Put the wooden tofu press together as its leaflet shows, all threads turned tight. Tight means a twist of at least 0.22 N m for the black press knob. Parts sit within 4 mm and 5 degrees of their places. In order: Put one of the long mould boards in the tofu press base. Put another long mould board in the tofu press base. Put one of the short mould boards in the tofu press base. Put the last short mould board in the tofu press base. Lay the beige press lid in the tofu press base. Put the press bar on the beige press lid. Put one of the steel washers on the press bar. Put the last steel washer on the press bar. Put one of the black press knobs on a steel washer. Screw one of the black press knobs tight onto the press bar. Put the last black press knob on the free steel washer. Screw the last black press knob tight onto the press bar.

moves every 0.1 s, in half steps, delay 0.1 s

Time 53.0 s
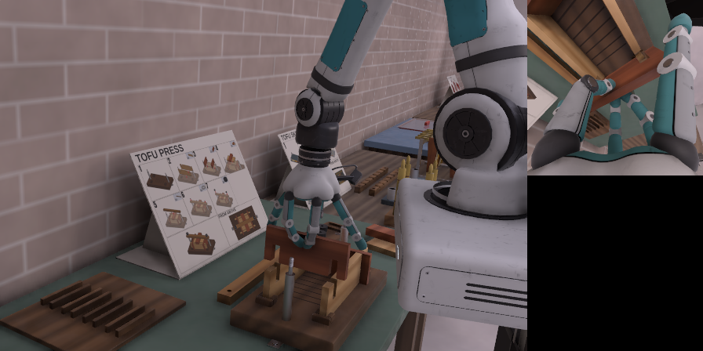C515 R527598497500600500454500411009t500487646i599468640m507510646r493510646l411471645e561447460

R499508496504498499500
R500510497
R502510499
R500510500
R500510500
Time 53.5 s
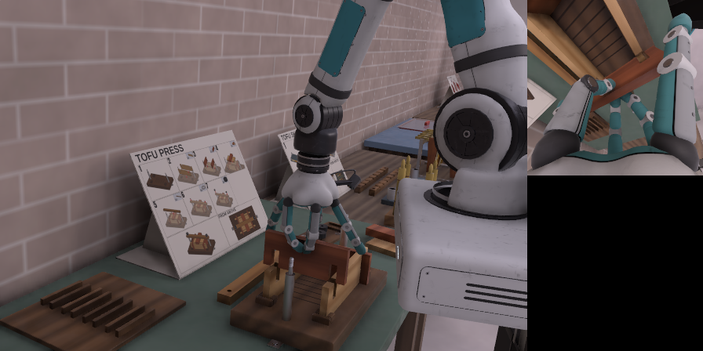C515 R527601497501600502455502411009t500487646i599468640m507510646r493510646l411471645e559447462

R502510499t500530477m494476484r507475483
R503510500
R503510500
R500508500
R500508500
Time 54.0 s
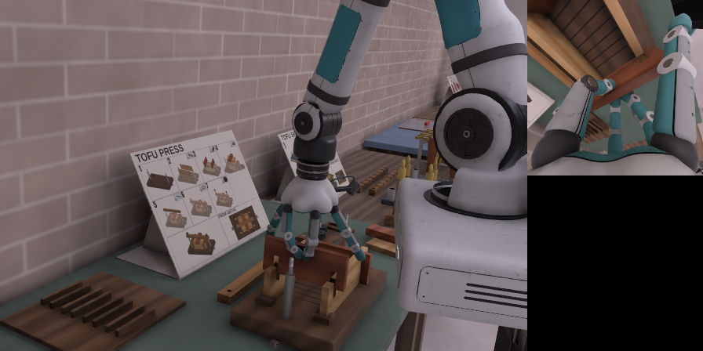C515 R527604497501600502455502411009t500487646i599468640m507510646r493510646l411471645e556449465

R500510500
R503510500
R503510500
R502510499
R500510500m495476484r506475483
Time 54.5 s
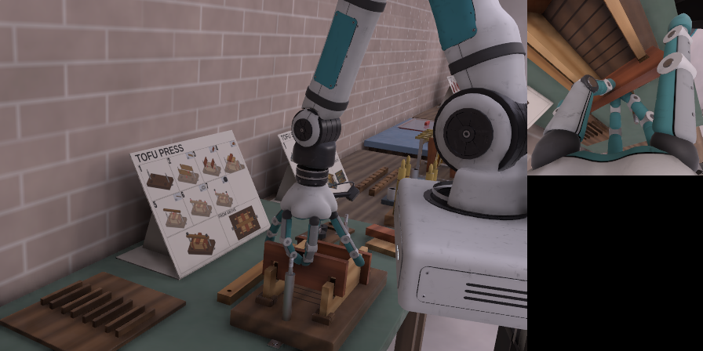C515 R527607497501600502455502411009t500487646i599468640m507510646r493510646l411471645e553451467

R500508500
R502508499
R502510499
R503510500
R501510502
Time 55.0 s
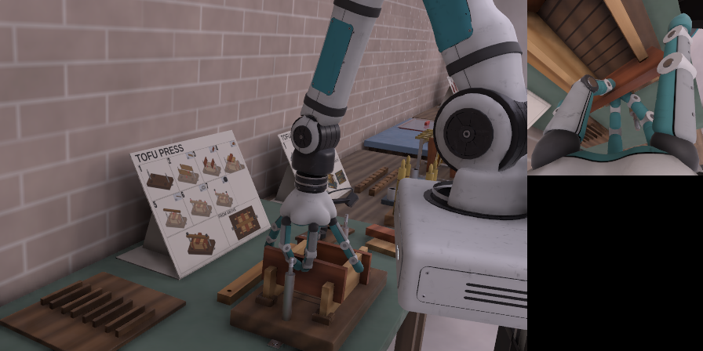C515 R527610497501600502455502411009t500487646i599468640m507510646r493510646l411471645e552452469

R502510499m496476485r505475484
R502510499
R502510499
R500510500
R502510499
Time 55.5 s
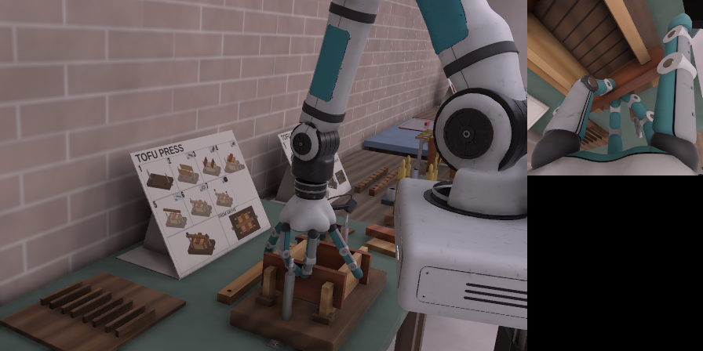C515 R527613497501600502455502411009t500487646i599468640m507510646r493510646l411471645e549454472

R502510499
R503508500
R503508500
R502510499
R500510500
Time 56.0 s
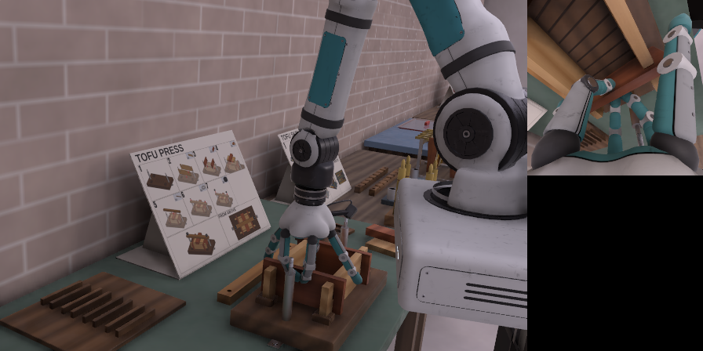C515 R527616497501600502455502411009t500487646i599468640m507510646r493510646l411471645e547456474

R500508500m497476485r504475484
R502504499
R502502499
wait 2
Rt500517489m496488493r504488493
R503500500t500499500m500499500r500499500
Rm501500500r499500500
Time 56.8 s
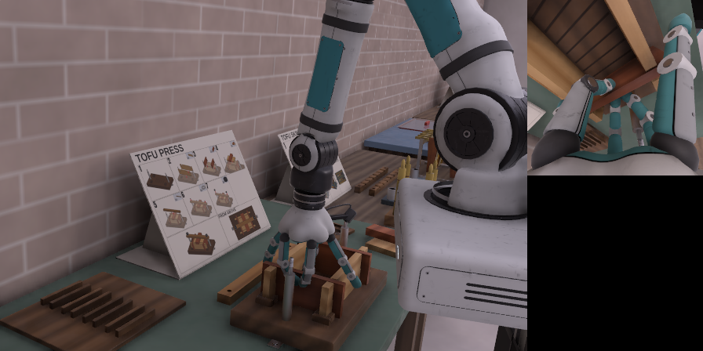C515 R527618497501600502455502411009t500487646i599468640m507510646r493510646l411471645e546457475

Rm501501500r499500500
Rt500500499r499501499
Rm501501499
Rt500496499m503503499r497504499l498500499
Rt500495500i506498495m505504500r496505500l488496494
Ri509497493m504504501r496504501l484495491
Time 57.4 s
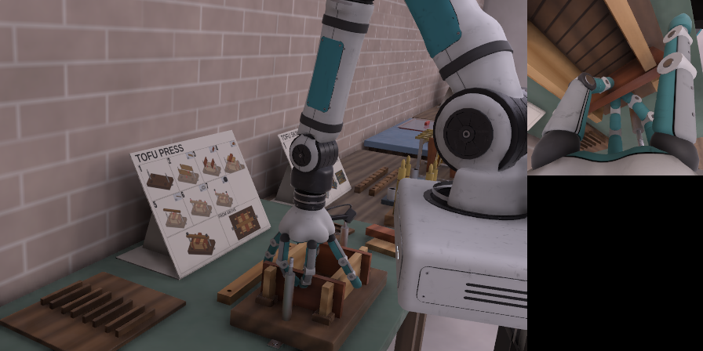C515 R527618497501600502455502411017t500482646i599468640m509513645r491513645l410471645e546457475

Rt500499500i507497495r498502501l485495490
R500496500t500498500i506498495m502503501r498502501l490496492
R502486499t500495500i507497493m504505500r496505500l491497492
R502472499t500491500i507498494m505508500r495507500
R502450499t500489500m506509500r493509500l495499496
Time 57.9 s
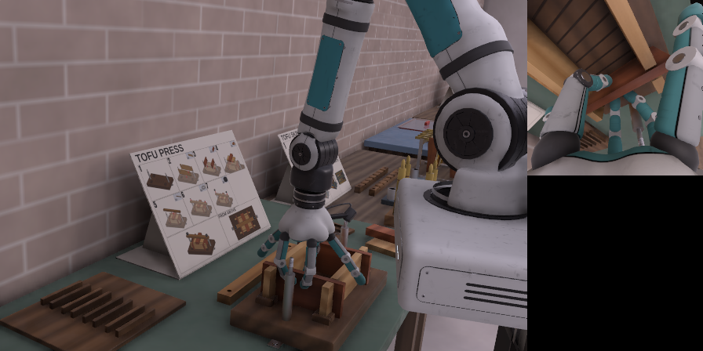C515 R527616497501600502455502411030t500476646i609465633m514519646r486519646l391464632e548455473

R503436500t500489501m507510501r493510501
R505438504t500489500m507510500r493510500
R508450511500502500500t500489500m507510500r493510500
R519456533t500491500
R534458557500504500500t500495500
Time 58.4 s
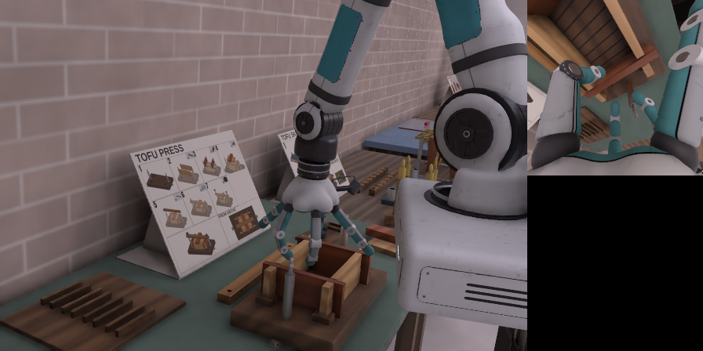C515 R528602498500600503454502411060t500461646i613464629m522531646r478531646l387464629e558448463

R549462581500506500500m502502500
R559470595499506498500r499501500
R561476604499506498500
R562484606500506500500
R565490606500506500500
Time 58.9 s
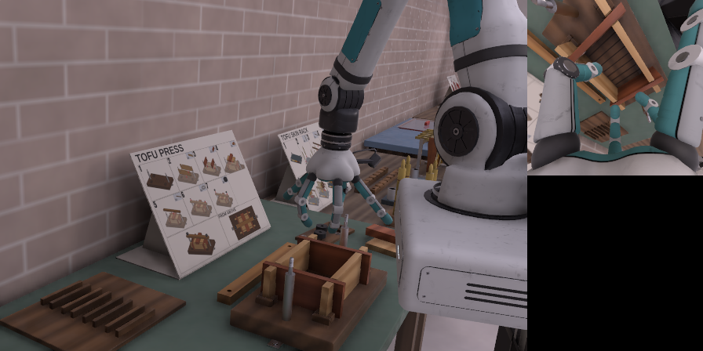C515 R542593522500600501450501414071t500456646i613464629m526535646r474535646l387464629e568448469

R565494606499508498500
R563502607500508497500
R562508606502506499500
R564516605502506499500
R562522603502508499500
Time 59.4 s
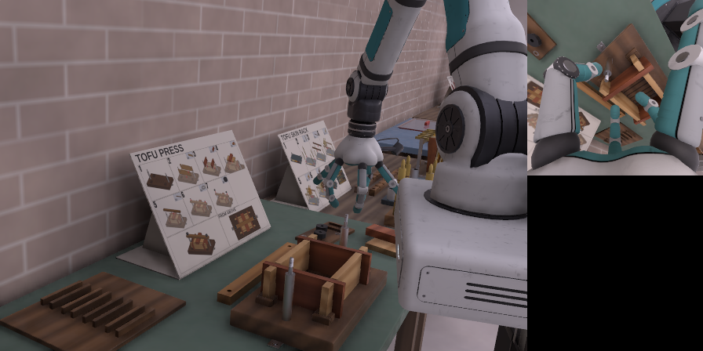C515 R559593551500600500444500417071t500456646i613464629m526535646r474535646l387464629e573456486

R560532600500506500500
R558542597500506500500
R553558590502506499500
R546570578502506499500
R534578557
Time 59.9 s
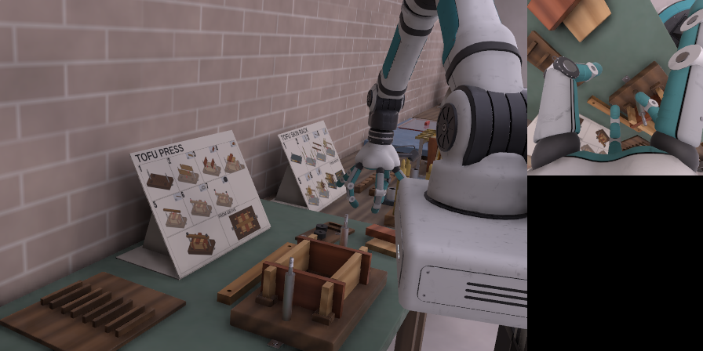C515 R574603576499600499440499420071t500456646i613464629m526535646r474535646l387464629e578469503

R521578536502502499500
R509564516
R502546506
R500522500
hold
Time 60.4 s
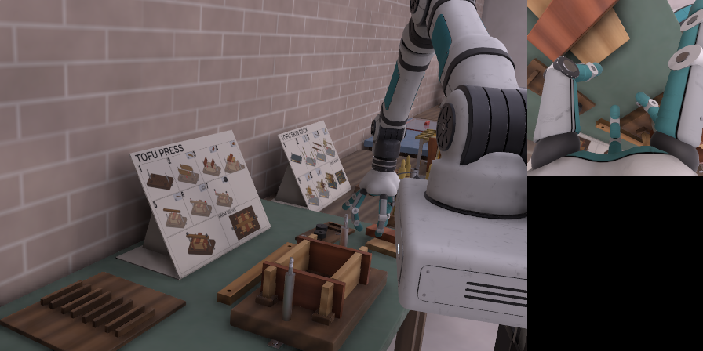C515 R580621585500600499438499421071t500456646i613464629m526535646r474535646l387464629e580485515

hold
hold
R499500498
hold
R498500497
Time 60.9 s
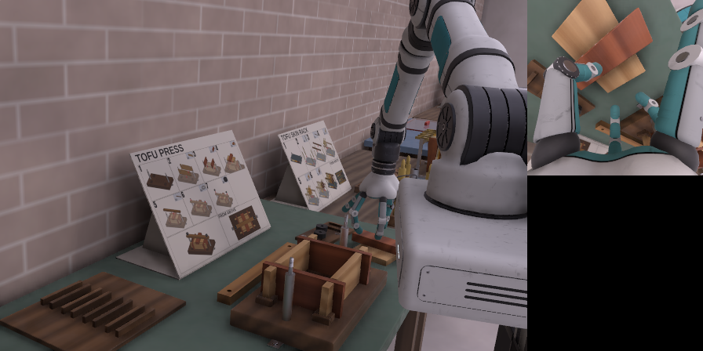C515 R580622585500600500438500421071t500456646i613464629m526535646r474535646l387464629e580485515

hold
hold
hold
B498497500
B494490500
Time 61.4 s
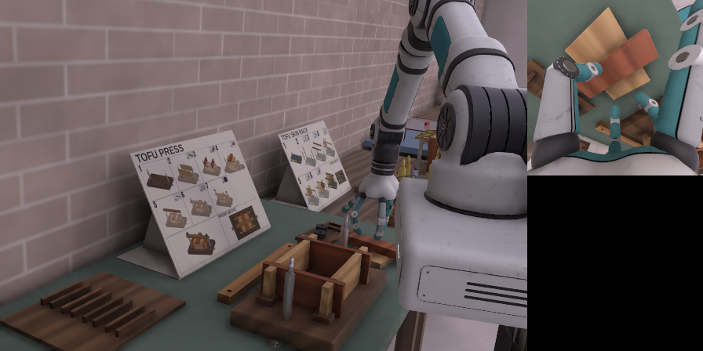C515 R579622585500600500438500421071t500456646i613464629m526535646r474535646l387464629e580485515

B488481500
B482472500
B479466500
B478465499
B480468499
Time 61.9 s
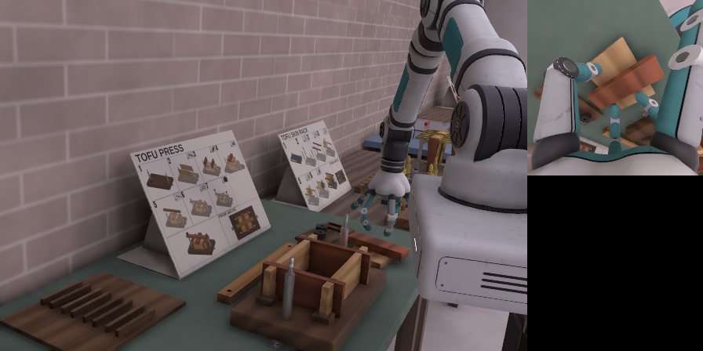C515 R591622596500600500438500421071t500456646i613464629m526535646r474535646l387464629e592485528

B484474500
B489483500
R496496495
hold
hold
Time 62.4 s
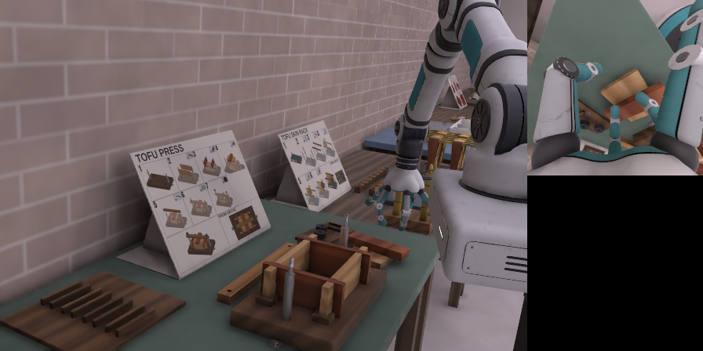C515 R599622605500600500438499422071t500456646i613464629m526535646r474535646l387464629e599485535

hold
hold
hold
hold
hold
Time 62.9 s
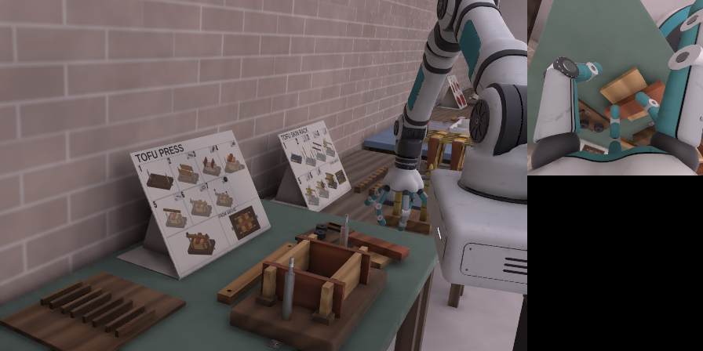C515 R599622604500600500438500422071t500456646i613464629m526535646r474535646l387464629e599485535

R494490492
R484484482
R469486463
R451494446
R443506438
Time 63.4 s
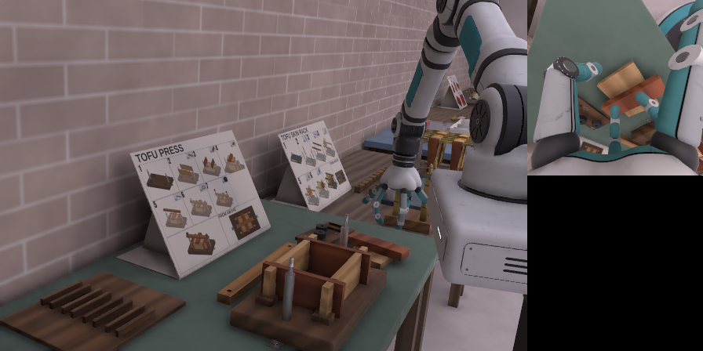C515 R594620599500600500438500422071t500456646i613464629m526535646r474535646l387464629e595480531

R441518436
R458524452
R476524470
R491514487
R498504494
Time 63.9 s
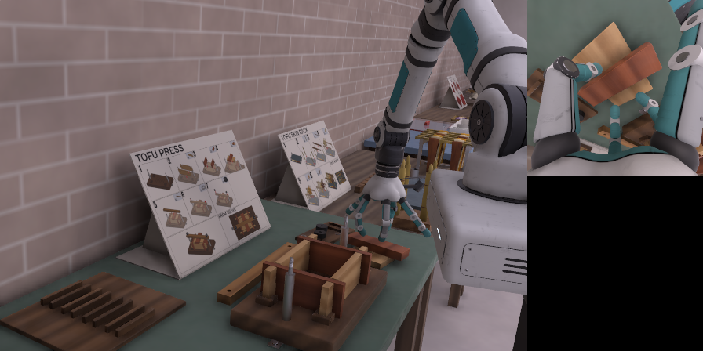C515 R583625587500600500438500422071t500456646i613464629m526536646r474535646l387464629e590478530

hold
hold
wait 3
R502496499
hold
hold
